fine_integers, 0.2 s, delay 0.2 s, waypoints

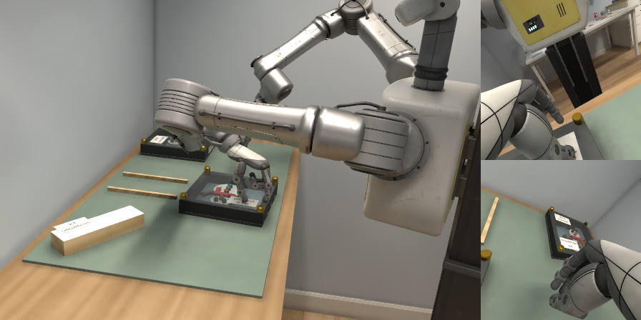R 620 -256 120, 0 1 -100, 97 -22 -1, 5, tips 17 40 134, 25 61 135, 7 62 136, -11 43 72. L 436 6 73, -21 14 -97, 94 30 -16, 22, tips 14 -24 134, 17 -79 136, 7 -47 80, -11 -43 71. Base. Camera -94 1113 635, 43 -83 -35, -87 -48 6
61970,-25588,11999,-24508,-19538,-4,536,1677,3990,13438,2540,6125,13547,721,6167,13579,-1069,4308,7174,43592,585,7332,-17163,-23205,252,2235,1420,-2416,13436,1660,-7871,13573,662,-4672,8038,-1061,-4325,7119,0,0,0

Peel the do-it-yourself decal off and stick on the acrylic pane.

61987,-25606,11969,-24487,-19569,11,548,1719,3992,13440,2541,6139,13551,690,6160,13585,-1068,4308,7183,41375,471,6689,-17143,-23173,370,2345,1383,-2314,13464,1585,-7878,13551,657,-4681,8058,-1064,-4305,7066,13,-30,-2
